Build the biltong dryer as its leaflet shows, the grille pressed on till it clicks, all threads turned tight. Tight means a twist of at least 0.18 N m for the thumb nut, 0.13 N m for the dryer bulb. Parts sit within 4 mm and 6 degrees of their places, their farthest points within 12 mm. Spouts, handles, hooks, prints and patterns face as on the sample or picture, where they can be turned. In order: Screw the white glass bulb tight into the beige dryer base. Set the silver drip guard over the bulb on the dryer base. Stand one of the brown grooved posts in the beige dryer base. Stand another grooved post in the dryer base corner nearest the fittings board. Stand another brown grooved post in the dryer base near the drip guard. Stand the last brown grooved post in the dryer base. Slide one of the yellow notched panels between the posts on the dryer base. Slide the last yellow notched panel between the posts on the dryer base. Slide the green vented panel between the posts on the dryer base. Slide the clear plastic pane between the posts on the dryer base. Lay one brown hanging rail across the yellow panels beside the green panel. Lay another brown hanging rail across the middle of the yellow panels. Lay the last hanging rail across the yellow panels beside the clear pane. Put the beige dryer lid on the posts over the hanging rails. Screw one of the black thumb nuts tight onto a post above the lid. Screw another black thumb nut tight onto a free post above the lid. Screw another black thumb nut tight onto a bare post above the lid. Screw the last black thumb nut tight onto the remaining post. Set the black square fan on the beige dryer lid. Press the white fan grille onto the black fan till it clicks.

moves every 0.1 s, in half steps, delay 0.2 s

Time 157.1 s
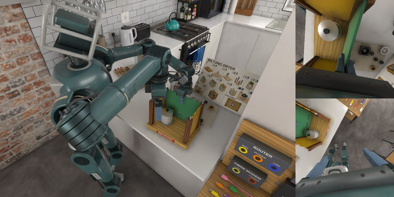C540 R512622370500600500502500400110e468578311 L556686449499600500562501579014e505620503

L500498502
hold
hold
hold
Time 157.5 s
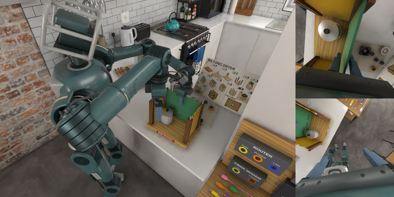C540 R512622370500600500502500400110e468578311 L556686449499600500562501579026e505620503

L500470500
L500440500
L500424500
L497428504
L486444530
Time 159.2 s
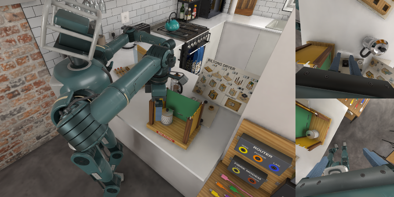C540 R512622370500600500502500400110e468578311 L533669501500600500570499571026e469615545

L455506604502506498500
L455506602500506498500
L455506604500508500500
L455504604502508500500
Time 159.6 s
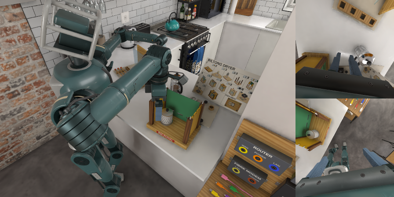C540 R512622370500600500502500400110e468578311 L524669523502600502573498568026e451620552

L455504604502506500500
L455504604502506500500
L455506604502506500500
L455506604500506498500
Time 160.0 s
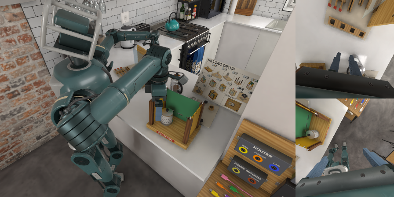C540 R512622370500600500502500400110e468578311 L514670545502600502576498564026e437624555

L455504602500506498500
L455504604502506500500
L455504604502508500500
Re500500500 L455504602502508498500e482512499
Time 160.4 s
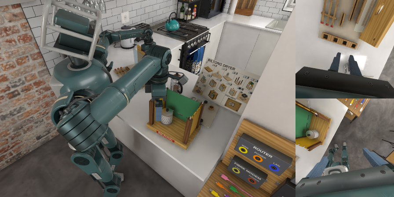C540 R512622370500600500502500400110e468578311 L504671567503600502579497561026e428626555

L455506604502506498500
L457504604502506498500
L455506602502506500500
L461504593502506500500
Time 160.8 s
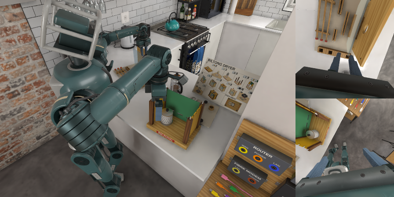C540 R512622370500600500502500400110e468578311 L495672589503600503582496557026e426628555

L468502576502506498500
L482502545
hold
hold
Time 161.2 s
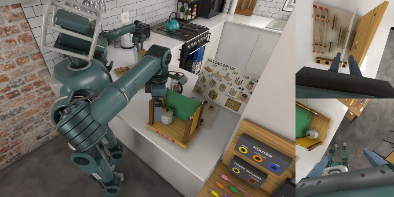C540 R512622370500600500502500400110e468578311 L487673606504600503584495554026e429626555

hold
hold
hold
hold
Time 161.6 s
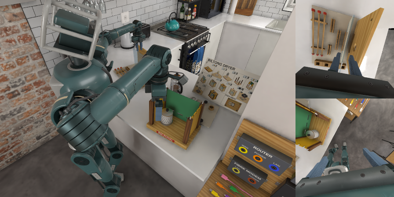C540 R512622370500600500502500400110e468578311 L487673607504600504584495553026e429626555

L502500500
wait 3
L500524502
L500550502
L498564502
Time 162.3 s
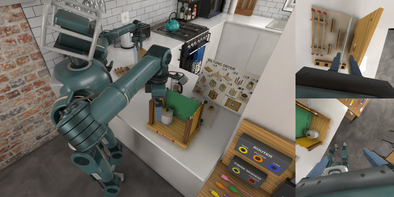C540 R512622370500600500502500400110e468578311 L487673607504600504584494553026e429626555

L500560500
L500556500
L500552500
L500532502
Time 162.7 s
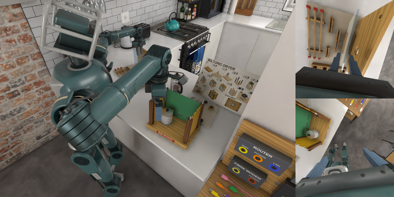C540 R512622370500600500502500400110e468578311 L487686607504600504584495553026e429627555

L500512500
hold
L498500500500500500474
hold
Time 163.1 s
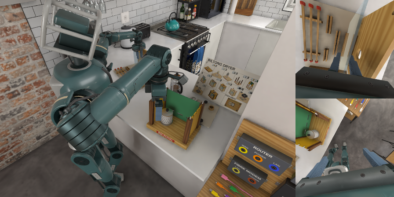C540 R512622370500600500502500400110e468578311 L487692608504600504584495553026e430627555

L500500500
hold
hold
hold
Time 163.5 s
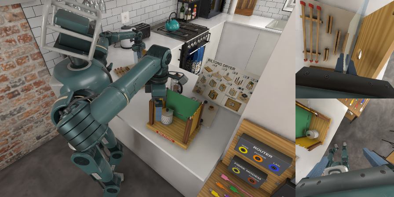C540 R512622370500600500502500400110e468578311 L487692608504600504584494553004e429627555

hold
hold
L500472500
L500446500498500502500
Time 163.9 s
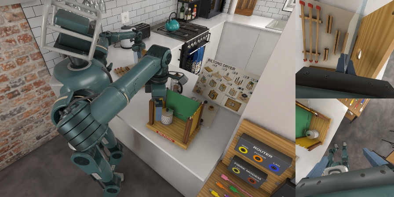C540 R512622370500600500502500400110e468578311 L487692608505600504584494553004e429627555

L500430498
L500432498
L500456498
L500484500
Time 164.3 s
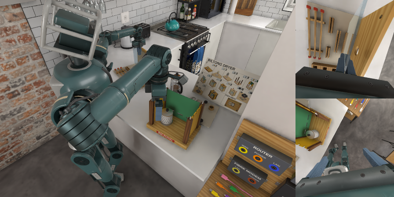C540 R512622370500600500502500400110e468578311 L487680607504600503584495553004e429626555

hold
hold
hold
B496496500
B489489500
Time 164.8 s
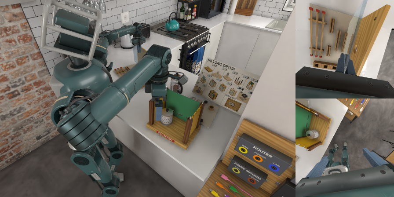C540 R512622370500600500502500400110e468578311 L487678608504600503584495553004e429626555

B480480500
B474473500
L497492495 B470469500
B468468500
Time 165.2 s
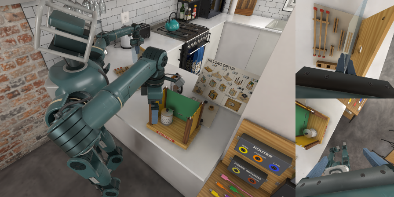C540 R506622363500600500502500400110e461578304 L480678600504600503584495553004e422626548

B468469500
B471472500
B477477500
B484483500
